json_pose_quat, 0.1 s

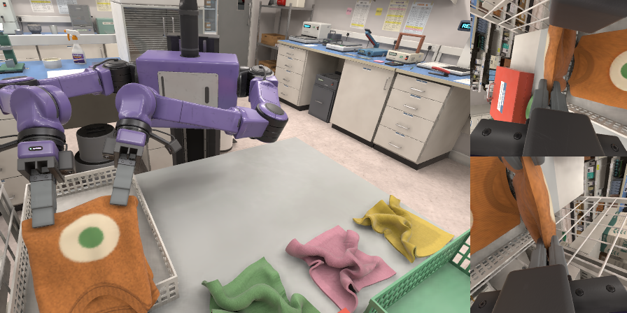R 695 -179 989, 72 22 -65, 59 31 75, 8. L 642 -77 989, 80 -5 -60, -59 -31 -75, 7. Base. Camera 1034 101 1319, -86 7 -51, 5 100 5
{"right": {"position": [0.695, -0.179, 0.989], "rotation": [0.267, 0.495, 0.763, 0.319], "gripper": 0.008}, "left": {"position": [0.642, -0.077, 0.989], "rotation": [0.244, -0.718, 0.535, -0.372], "gripper": 0.007}, "base": [0.000, 0.000, 0.000]}

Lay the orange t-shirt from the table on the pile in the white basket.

{"right": {"position": [0.666, -0.195, 0.965], "rotation": [0.261, 0.498, 0.767, 0.309], "gripper": 0.006}, "left": {"position": [0.611, -0.092, 0.965], "rotation": [0.235, -0.724, 0.537, -0.364], "gripper": 0.006}}
